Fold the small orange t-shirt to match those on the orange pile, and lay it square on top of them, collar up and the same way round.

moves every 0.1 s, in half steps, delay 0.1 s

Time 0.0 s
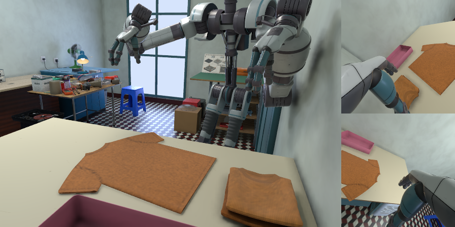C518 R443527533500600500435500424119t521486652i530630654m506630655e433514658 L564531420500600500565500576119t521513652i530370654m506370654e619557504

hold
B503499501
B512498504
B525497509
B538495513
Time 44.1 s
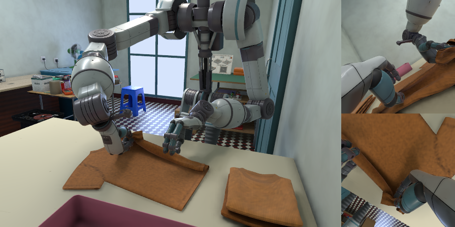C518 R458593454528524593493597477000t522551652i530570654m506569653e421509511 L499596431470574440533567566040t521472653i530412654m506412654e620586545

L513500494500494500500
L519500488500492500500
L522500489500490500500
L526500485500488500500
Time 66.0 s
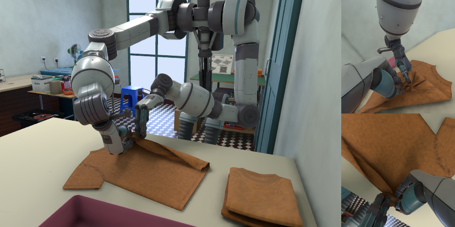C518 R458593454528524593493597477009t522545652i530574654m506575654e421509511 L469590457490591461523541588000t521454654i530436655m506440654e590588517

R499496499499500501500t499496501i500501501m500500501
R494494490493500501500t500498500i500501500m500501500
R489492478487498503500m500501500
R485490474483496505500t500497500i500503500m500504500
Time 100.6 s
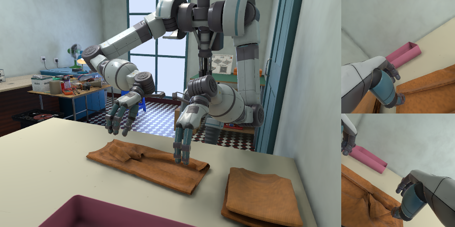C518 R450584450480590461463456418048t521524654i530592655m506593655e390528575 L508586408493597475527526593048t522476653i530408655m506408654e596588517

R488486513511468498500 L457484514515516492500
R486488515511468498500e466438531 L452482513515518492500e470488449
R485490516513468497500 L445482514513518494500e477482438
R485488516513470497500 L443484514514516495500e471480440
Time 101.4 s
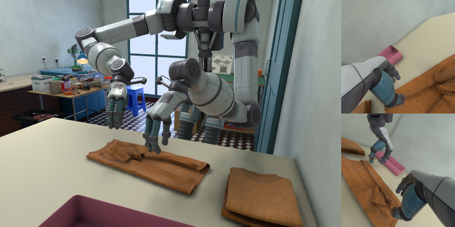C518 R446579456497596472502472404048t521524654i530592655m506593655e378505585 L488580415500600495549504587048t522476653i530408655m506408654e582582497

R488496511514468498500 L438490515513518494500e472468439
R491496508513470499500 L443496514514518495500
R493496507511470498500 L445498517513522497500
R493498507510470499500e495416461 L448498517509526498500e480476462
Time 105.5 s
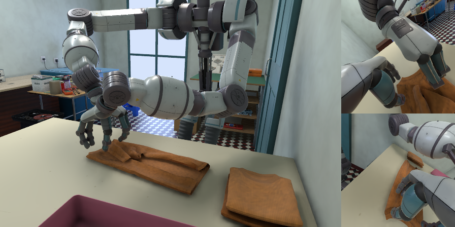C518 R443595462500600500590500455049t521523654i530593655m506593655e380485560 L432595437500600500589500455049t521477653i530408655m506408654e554558466

R501520499 L503520503
L500510503
hold
hold
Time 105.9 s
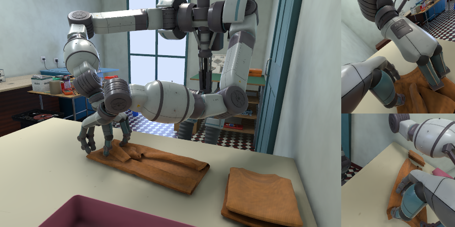C518 R443599462500600500590500455049t521523654i530593655m506593655e381487559 L432599438500600500590500455049t521477653i530408655m506408654e554559467

hold
R500502500 L500502500
R500504500 L500504500
R500506500 L500506500
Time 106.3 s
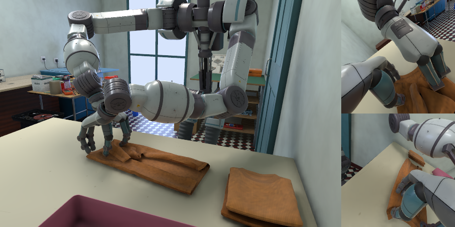C518 R443599462500600500589500455049t521523654i530593655m506593655e381487559 L432599438500600500590500455049t521477653i530408655m506408654e554559467

R500506500 L500508500
R500506500 L500508500
R500506500 L500508500
R500508500 L500508500
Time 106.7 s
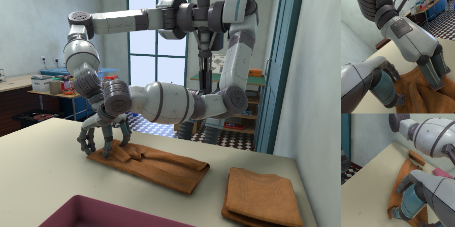C518 R443601462500600500589500455049t521523654i530593655m506593655e381488559 L432601438500600500590500455049t521477653i530408655m506408654e554559468

R500506500 L500506500
R500506500 L500508500
R500506500 L500508500
Rm500501500 L500508500
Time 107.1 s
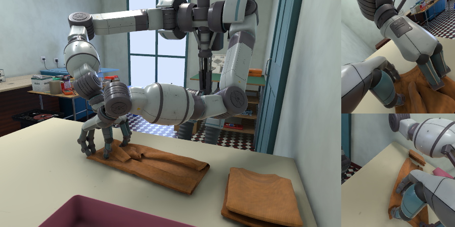C518 R443601462500600500590500455048t521523654i530592655m506592654e381489559 L432602438500600500590500455049t521477653i530408655m506408654e554560468

L500506500
R499506501 L500508500m500499500
hold
Ri500501500
hold
L500506497m500499501
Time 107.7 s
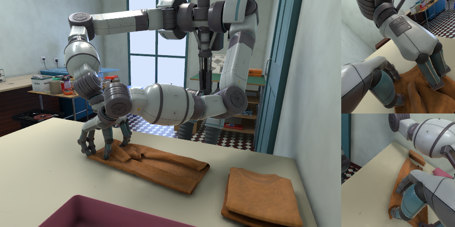C518 R444602462500600499589499455048t521523654i530592654m506592654e381489559 L432603438500600500589500455049t521477653i530408655m506407654e554560468

Rm500502501
Ri500501500 Li499499500
hold
R500506500i500501500
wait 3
Li501500500
hold
Ri500502501m499502501
hold
hold
Rm500502500
Lt501500501
Ri500502500
Rm500502501
Lt501500500
hold
hold
Rm501502501 Lm499499500
hold
hold
Rt500502500i501500500m500501500 Lt500498500i500503500m500502500
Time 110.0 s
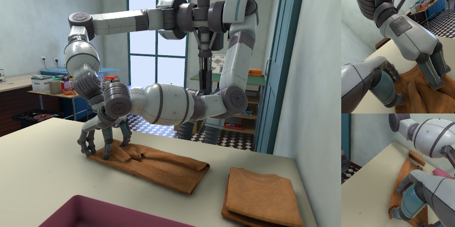C518 R443601462500600499589499455049t521523654i530593655m506593655e381489559 L432603438500600500589500455049t522476654i530407654m505407654e554560468

R501506499t501507499i500497500m500498500 L501506499t500494499
R503508497t501512498i500493499m500496499 L503508497t501488498i500507499m501504499
R504506499t501517497i500489498m500494499 L506508498t501482496i500510498m501506498
R503506500t501514497i500489498m500495499 L506506498t501484497
R501506499t501510498i500491499m500495500 L504506496t501488498i500506499m500505500
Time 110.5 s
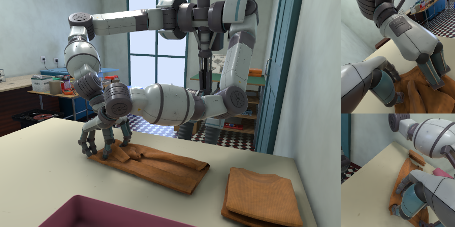C518 R444602462500600499590499455033t522534652i530587654m506589654e381490558 L433603437500600500590500455035t522468652i530414654m506411653e555560468

R501506499t500507498i500494499m500495499 L503504497t501493499i500504500m500504500
R501506499t500505499i500495499m500495500 L503506497t500495499i500504500m500504500
R504506499t500505499i500495499 L506506498t500495499i499505500m500504500
R504506499m500497500 L506506498t500495499i499505499m500504500
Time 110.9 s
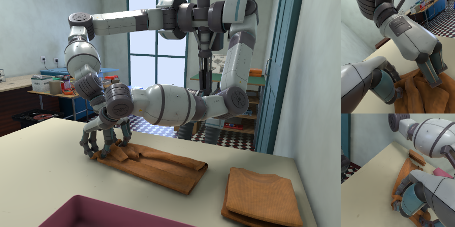C518 R445602461500600499589500455015t522545650i530579652m506583653e382490558 L433603437500600500589500455018t523457650i530421653m506416653e556560468

R504508499t500504500i500496500m500497500 L506508498t500495499m500504500
Ri500496500m500497500 L504508496t500495499i500504499m500504500
R501508499t500504499m500497500 L504508496
R503508497t500505499i500495499m500497500 L506508498t500496500i500505500m500503500
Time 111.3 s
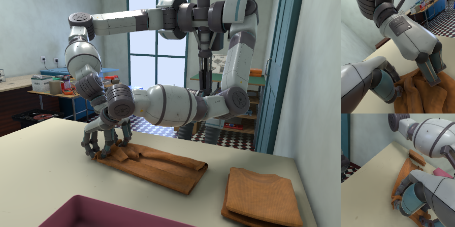C518 R446602461500600499589500455009t522548650i530575652m506579653e382490557 L434603437499600500590500455010t523453649i529424652m506421653e556560468

R504508499t501505499m500497500 L506508498t500496500
R504508499t501505499 L506508498t500496500i500505499m500503500
Rt501506498i500496499m500498500 L504510496t500495499i500506498m500504500
R503508497m500498500 L506510495i500507498
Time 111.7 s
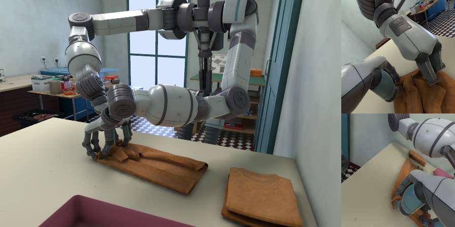C518 R446602461500600499589500455005t522548650i530573652m506576652e382490557 L435603436499600500590501455006t523450650i529425653m506423653e557560468

R504508499i499496499 L507508496t500495499m500503500
R506508498 L507508496m500503499
Rt501507498 L506508495t500495498i500507498
R504506496 L506508495t501494498m500504499
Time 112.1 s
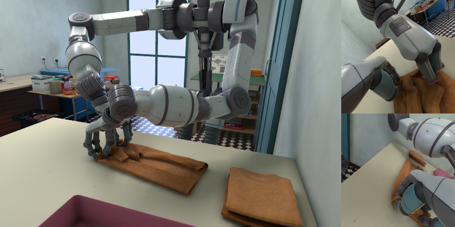C518 R447602460500600499589500455003t522548650i529571652m506573652e382490556 L436603436499600500589501455003t522449650i529426653m506425653e558560468

Ri500496499 L506508495
R506506498 L507508496
Rm500500501 L507508496
Li500508498
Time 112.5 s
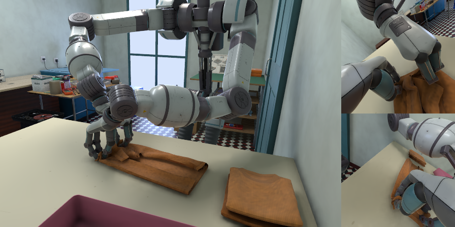C518 R448602460500600500589500455003t522549650i529571652m506573652e383490555 L437603436499600500589501455002t523449650i530426653m506426653e558560468

R501506499m500499500
Rt501508498i500495499
R501508499
Lt500493498
Ri500495499 Lm500503499
R500506500t501509498m500499501
Rm500499500
Ri500494498
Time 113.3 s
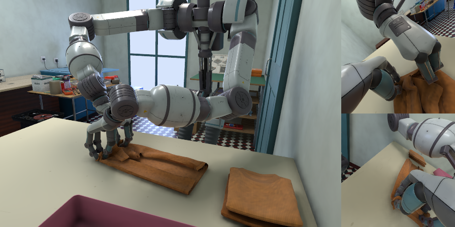C518 R448602460500600500590500455002t521549651i530571653m506572653e383490555 L437603435499600500590501455002t522449650i530427654m506426653e559560468

Rt502510497i500493498m500498500
hold
Rm500498500
Rt501511497 Le495506510
Ri500493498m500498500 Le483518529
Le469528546
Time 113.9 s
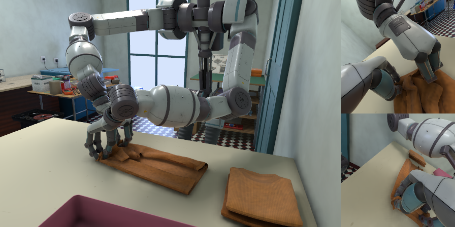C518 R448602460500600499590500455001t522549652i530571653m506571653e383490555 L437603435499600500589501455002t523449650i530427654m506426653e558561468

Rt501511496i499492497m500497499 Le461532553
Rt501512496i499491497 Le458528556
Li500508498e457524554
Le456520553
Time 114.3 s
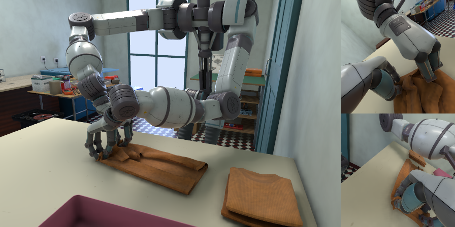C518 R448602460500600500590500455000t521549652i529570654m506570653e383490555 L437603435499600501590501455002t522449650i530427654m506427653e552566478

Lm500504499e468514539
Rt502512496
Lt501492497
Li500508497
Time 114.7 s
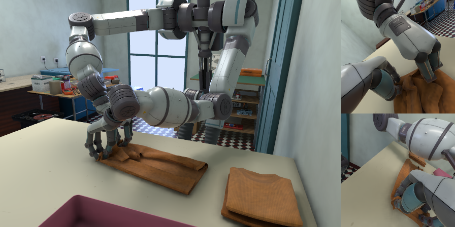C518 R448602460500600500590500455000t521549652i529570654m506570653e383490555 L437603435499600500590501456002t522449651i530428654m506427653e545569485

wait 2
R501502499 L503504497
R503494497 L504496496e509498489
R506486498501502501500 L506486495e515494481
R507478496 L507476493e518490476
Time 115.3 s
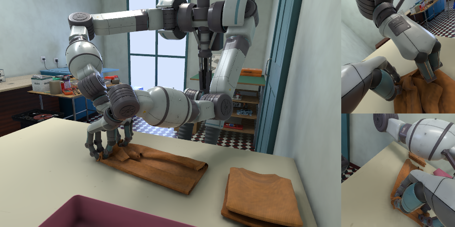C518 R449601459500600500589500455000t521550652i529571654m506569653e383489555 L438603435500600500590500455001t523450651i530428654m506428653e546569485

R510472494501500501500 L510470494501502501500e523488472
R513474497 L512474495e529486466
R514474495503500503500 L513476494501500501500e535484461
R515472492 L513470491503500503500e536480460
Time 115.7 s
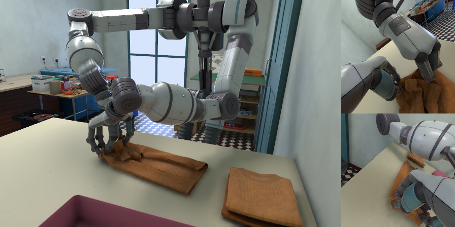C518 R451595458499600501589501455000t521550652i529571654m506569653e383485554 L440597434499600500589501455001t523450651i530428654m506428653e551567479

R518472490 L518470490e539480460
R520474490501500501500 L522474489503500503500e541480458
R523472490503500503500 L522472489e536482465
R523470487 L523470487503500503500
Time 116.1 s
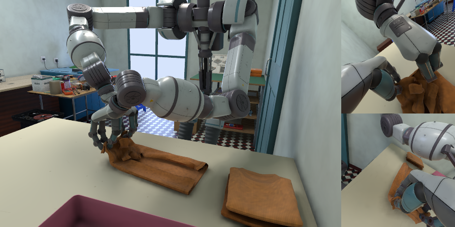C518 R454589457497600502589503455000t521550652i529571654m506569653e383480551 L443590432498600501589503455001t523450651i530428654m506428653e558563470

R526474487503500503500 L526472487
R528476486 L529476485503500503500
R534472484503500503500e515468468 L532472482503500503500
R539472481503500503500e519466461 L538472480503500503500
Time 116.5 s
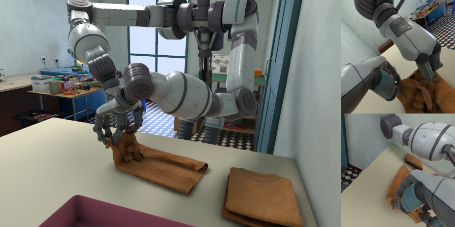C518 R459583454495600503589506455000t521550652i529571654m506569653e385475546 L448584429495600502589505455001t523450651i530428654m506428653e564561467

R547470477501500504500e524466457 L545472476503500503500
R550472475501500504500e527470455 L550472475503500503500
R554474473501500504500e531470451 L554474473503500503500
R555478472503500503500e536474450 L554478473503500503500
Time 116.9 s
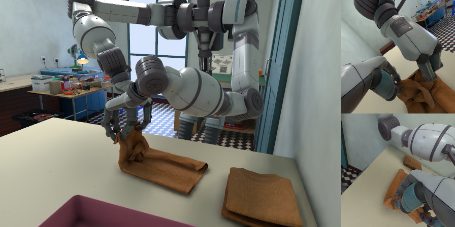C518 R469577449492600504589509455000t521550652i529571654m506569653e390468537 L458578424493600503589508455001t523450651i530428654m506428653e570560465

R555482472503500503500e537476451 L554482473503500503500
R553486472501500504500e537480451 L554486473503500503500
R539496481e528488462 L541498480503500503500
R519498491e514494482
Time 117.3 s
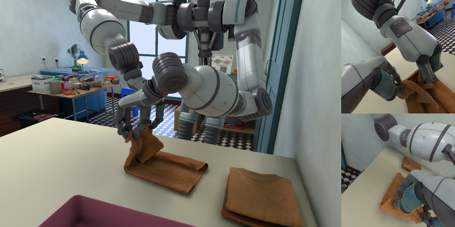C518 R480574444489599506589512455000t521550652i529571654m506569653e397463527 L469575419490599505589511455001t523449651i530428654m506428653e578560463

L500496497
hold
hold
hold
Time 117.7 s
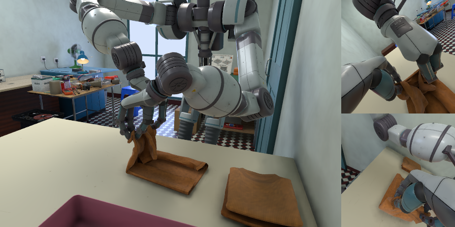C518 R481574443489599505588512455000t521550652i529571654m506569653e399462525 L469574418490599505589511455001t523449651i530428654m506428653e579559463

hold
R503500497 L503502497
hold
hold
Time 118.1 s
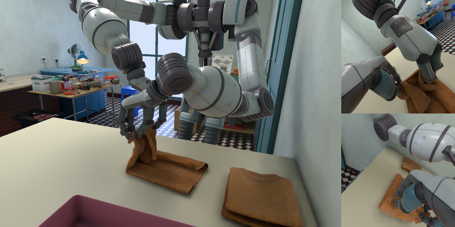C518 R481574443489599505589512455000t521550652i529571654m506569653e399462525 L470575418490599505589511455001t523449651i530428654m506428653e579560463

hold
hold
R500502500
hold
hold
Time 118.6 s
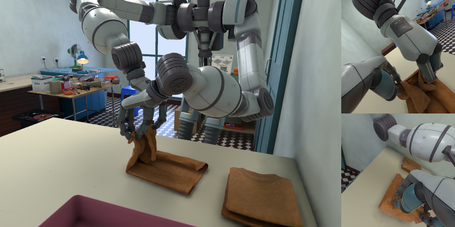C518 R481574443489599505588512455000t521550652i529571654m506569653e399462525 L470575418490599505589511455001t523449651i530428654m506428653e579560463

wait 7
Le485510510
Le466522525
Le450528537
Le445526541
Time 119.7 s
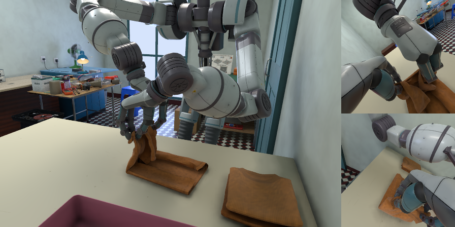C518 R481574443489599505588512455000t521550652i529571654m506569653e399462525 L470575418490599505589512455001t523449651i530428654m506428653e576562465

Le444522539
Le443520538
Le440518538
Le447512531
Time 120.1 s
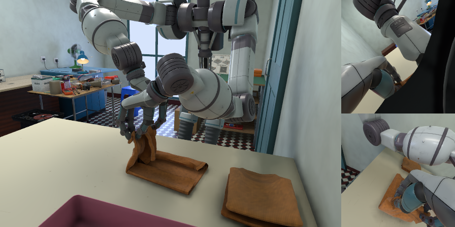C518 R481574443489599505588512455000t521550652i529571654m506569653e399462525 L470575418489599506589512455001t523449651i530428654m506428653e565567474

hold
hold
hold
hold
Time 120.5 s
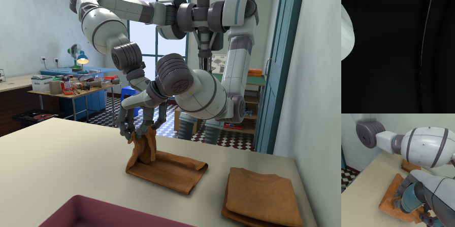C518 R481574443489599505588512455000t521550652i529571654m506569653e399462525 L469575418490599505589512455001t523449651i530428654m506428653e559568478

hold
hold
hold
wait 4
R501500499
